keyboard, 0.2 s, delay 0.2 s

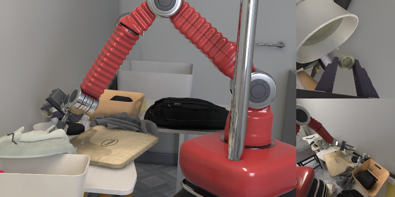R -351 393 1511, -58 33 74, -68 -70 -22, 34. Camera 498, 1 21 98, 100 -4 0

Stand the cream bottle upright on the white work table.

> w1 k6 l3 x6
